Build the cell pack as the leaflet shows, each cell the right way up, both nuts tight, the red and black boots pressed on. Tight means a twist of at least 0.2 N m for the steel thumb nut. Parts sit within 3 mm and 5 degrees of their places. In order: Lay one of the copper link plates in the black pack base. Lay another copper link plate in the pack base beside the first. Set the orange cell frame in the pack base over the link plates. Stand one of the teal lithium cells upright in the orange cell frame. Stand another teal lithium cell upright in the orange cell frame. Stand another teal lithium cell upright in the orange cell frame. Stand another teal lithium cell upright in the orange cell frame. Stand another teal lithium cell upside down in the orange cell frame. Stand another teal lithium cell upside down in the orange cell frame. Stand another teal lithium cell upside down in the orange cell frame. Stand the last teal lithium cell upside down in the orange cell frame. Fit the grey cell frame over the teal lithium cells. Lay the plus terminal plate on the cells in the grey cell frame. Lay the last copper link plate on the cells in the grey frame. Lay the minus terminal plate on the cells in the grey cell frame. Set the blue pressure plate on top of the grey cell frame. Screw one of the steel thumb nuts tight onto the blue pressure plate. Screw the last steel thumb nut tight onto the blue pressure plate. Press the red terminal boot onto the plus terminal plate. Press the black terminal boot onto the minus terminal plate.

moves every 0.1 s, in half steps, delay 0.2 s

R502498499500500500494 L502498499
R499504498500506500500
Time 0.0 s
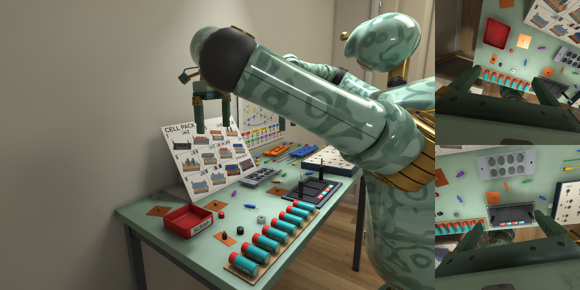C513 R569541473501600500557500582110e630497510 L499529414500600500557500582110e508492344

R495512494500512500486
R491524489500522500500 L500500500
R486532486500532500489
R483536483500536500500
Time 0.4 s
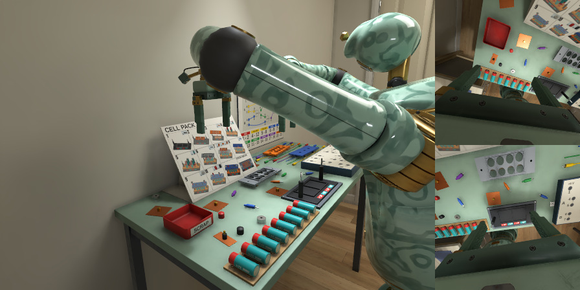C513 R568543473501600500562500578094e629497510 L499529414500600500557500582110e509492344

R483538483501538502489
R483538483501538502500
R483540483500538500489
R482540481498538501500
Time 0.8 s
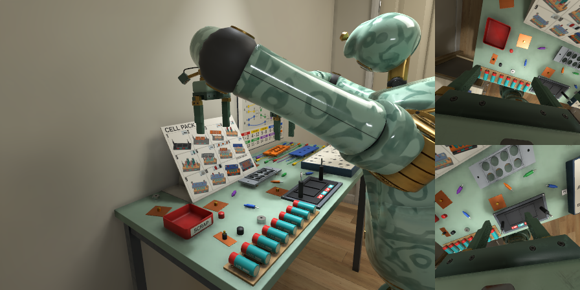C513 R564550470501600500579499562072e624501510 L499529414500600500557500582110e509492344

R482540481498538501489
R483538483501540502500
R483538483501540502490
R483538483501536502500
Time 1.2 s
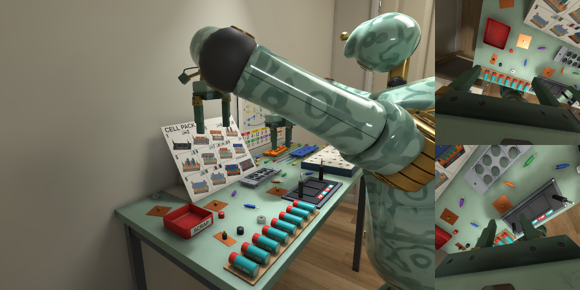C513 R560560466501600500594500534050e618507510 L499529414500600500557500582110e509492344

R484536484500534500496
R488528486498528501500
R492520491498520501500
R496510495500512500500
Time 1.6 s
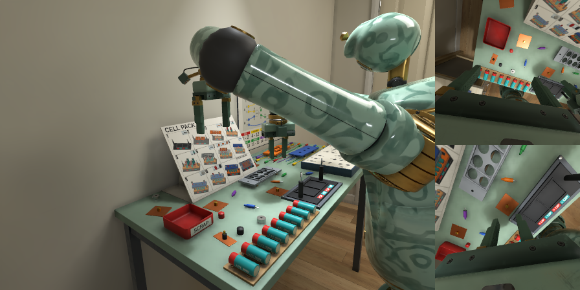C513 R556567462501600500600499508036e612512509 L499529414500600500557500582110e509492344

hold
R502500499
hold
hold
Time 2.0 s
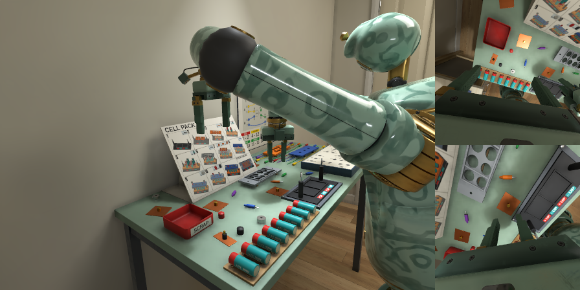C513 R555570461501600500600499500036e611514508 L499529414500600500557500582110e509492344

hold
hold
R502498499
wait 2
R502496499 L502496499
R502488499501500502500e506486498 L503488497e507482496
R502474499e509468492 L503474497501500502500e515464496
R503458497e512450490 L506456498e521448498
R503448497e512444487 L506448498e524444501
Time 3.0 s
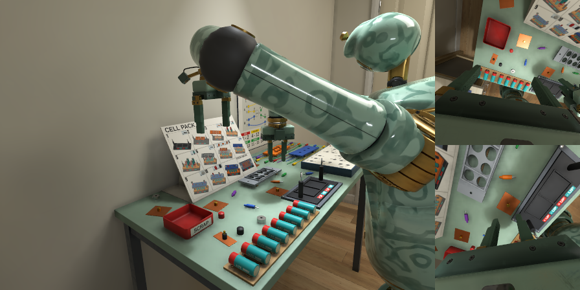C513 R555569461500600500600500500036e611513508 L499528414500600500557500582110e509490344

R502446499e512444487 L502446499e523444502
R500450500e512446487 L500450500e518448503
R502454499e512446487 L502452499e517450504
R502456499e511448488 L502458499e515454503
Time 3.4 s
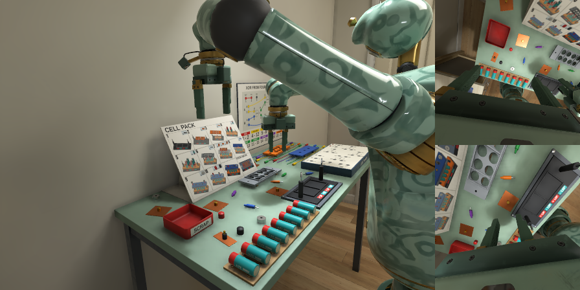C513 R556558461500600501600500500036e613502505 L500518413499600500557500582110e514479344

R500458500e509454489 L500460500e513458502
R500460500e509454489 L500460500e513458502
R500458500e509452489 L500458500e513458502
R503460500e509454489 L501460502e512460505
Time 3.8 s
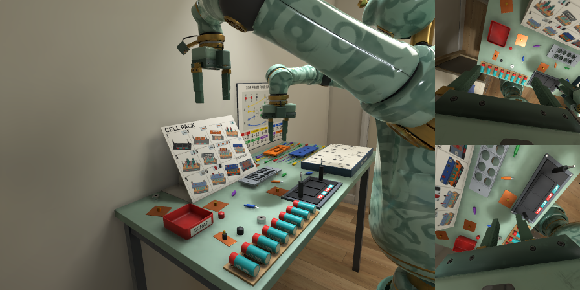C513 R556549461500600500600500500036e615491502 L500509413499600500557500582110e517469344

R500464500e508458491 L500464500e510462505
R500470500e505460490 L498470501e508466504
R500478500e504468492 L498480501500500500500e504474505
R500492500e502484496
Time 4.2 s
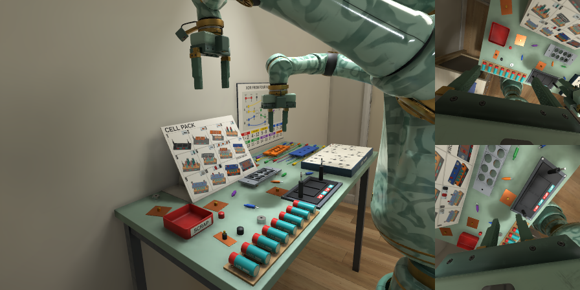C513 R556541461500600500600500500036e617481500 L500500413499600500557500582110e520460345

L500498500500500500500
hold
R500496500
hold
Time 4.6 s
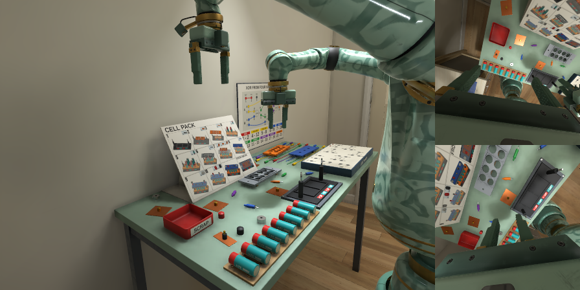C513 R556538461500600501600500500036e617477499 L499498414499600500557500582110e520457346

R502502499
R500522500
R500548500
R500572500
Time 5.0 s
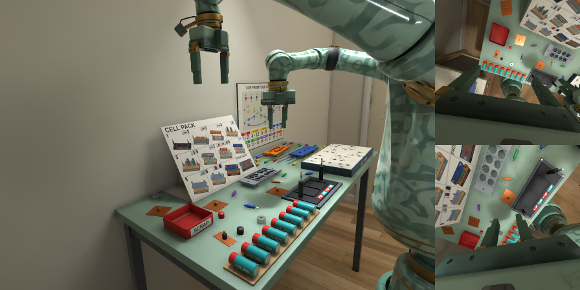C513 R555538461500600500600500500036e617477499 L499498414500600500557500582110e520457346

R501590502
R501600502
R501602502
R500602500498500501500
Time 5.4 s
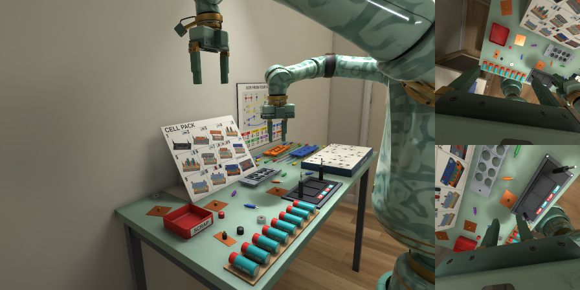C513 R555553462500600500600500500036e615485500 L499498414499600500557500582110e520457346

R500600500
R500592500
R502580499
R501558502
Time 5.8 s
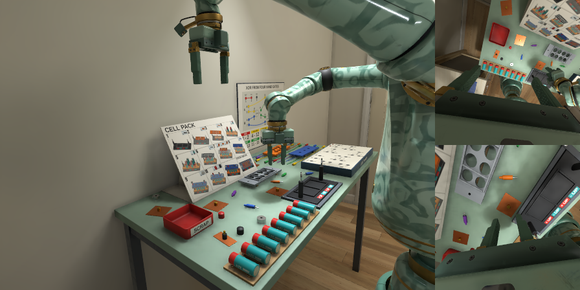C513 R555575462500600500600500500036e613498500 L499498414499600500557500582110e520457346

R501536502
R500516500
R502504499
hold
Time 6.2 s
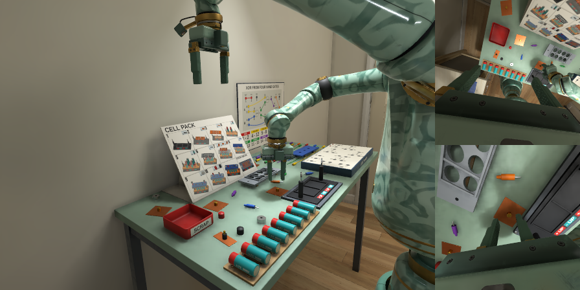C513 R555589462500600500600500500036e612506498 L499498414499600500557500582110e520457346

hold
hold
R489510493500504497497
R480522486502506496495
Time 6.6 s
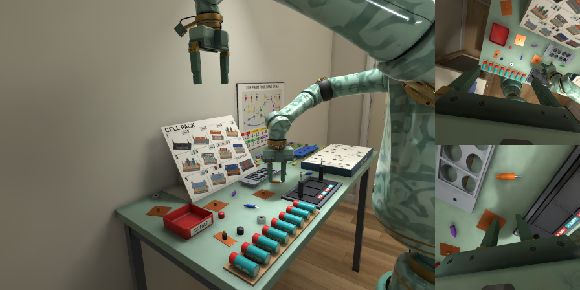C513 R555589462500600500600500500036e612506498 L499498414499600500557500582110e520457346

R477530482
R480530486502500499497
R488528492
R495524497
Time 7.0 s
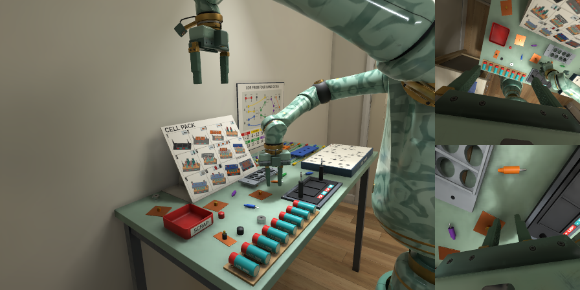C513 R552593460502600500600498497031e608509495 L499498414500600500557500582110e520457346

R500514500
hold
hold
hold
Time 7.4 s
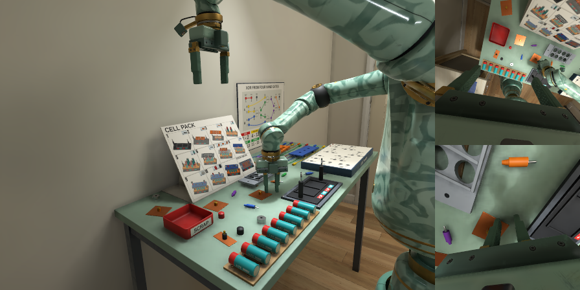C513 R550599459502600501600498498028e605513492 L499498414499600500557500582110e520457346

R500498500500500500472
hold
hold
hold
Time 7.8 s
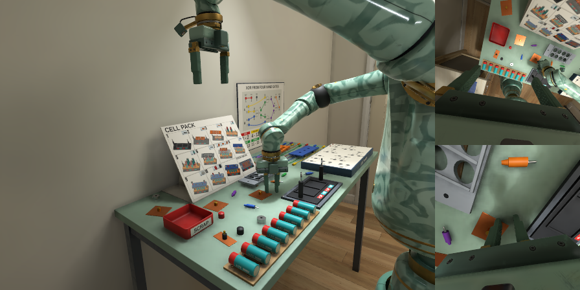C513 R550599459502600501600498498010e606513492 L499498414499600500557500582110e520457346

hold
hold
R502498499500500500536
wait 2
R500500500
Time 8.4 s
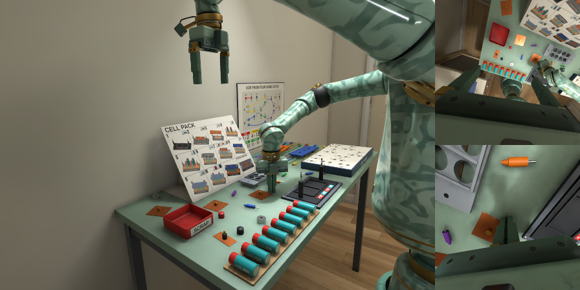C513 R550598459502600500600498498019e606513492 L499498414500600500557500582110e520457346

R500490500 L503508495
R500470500 L507526486
R492454496497502500500 L511550475
R475448489496502501500 L514570464
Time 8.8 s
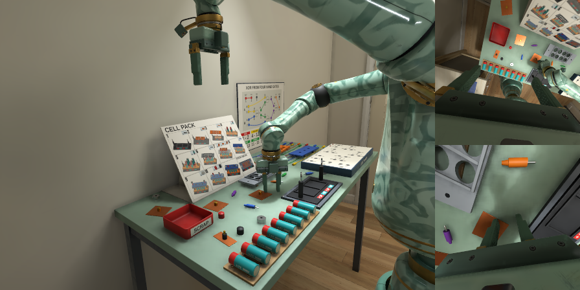C513 R550598459502600500600498498036e606512492 L499499413499600500557500582110e520457345

R461452485496502501500 L516582457
R456458485 L517588455
R461476485 L518590453499500498500
R471496490 L519590455
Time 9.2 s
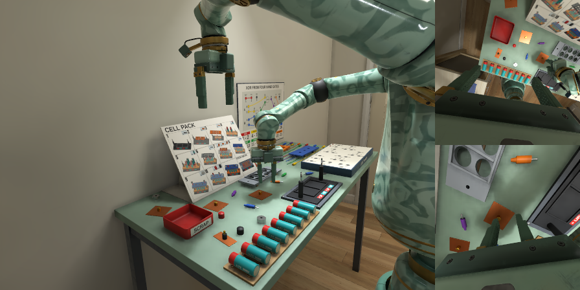C513 R544587457502600498600498496036e604507492 L502515406499600500557500582110e516463336

R485514494 L519592455
R494526500 L519592455
R500524500 L519592455
L519592455
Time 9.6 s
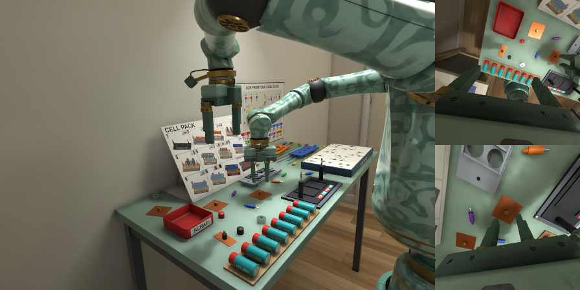C513 R539587455502600498600498496036e599507487 L506535396500600500557501582110e512473325

L518586456
L516580460
L514566467
R500500500 L510546478
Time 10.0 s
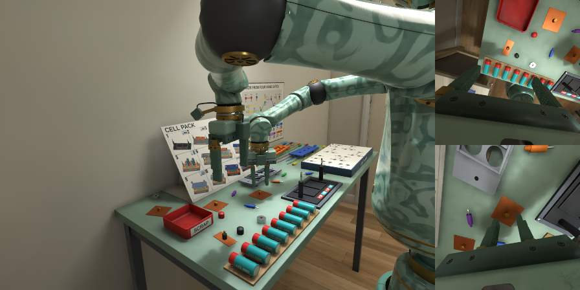C513 R539589455502600498600498496036e599509487 L509552388500600500557501582110e511484317

L507526486
L503510495
L502502499
hold
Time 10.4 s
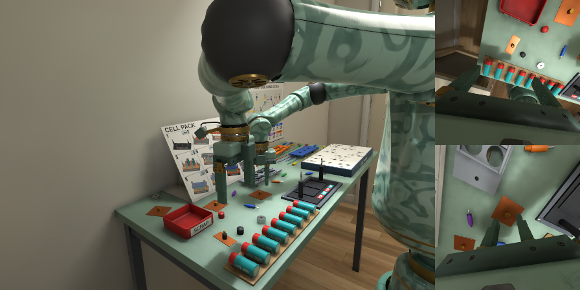C513 R539590455502600498600498496036e599509487 L511563382500600500557501582110e512490313

hold
R502514499502500499497
R502528499503498500494
R503532500
R501528502
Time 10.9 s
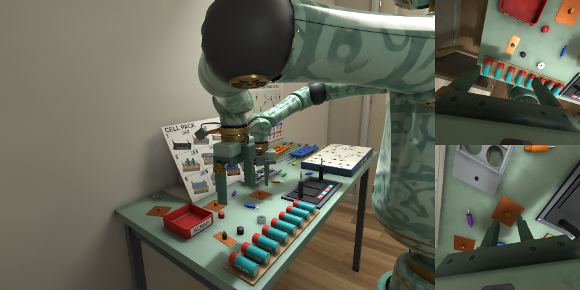C513 R539591455502600498600498496033e599509486 L511563382500600499557501582110e512490313

R500524500
R502520499
R500510500
R500504500500500500497
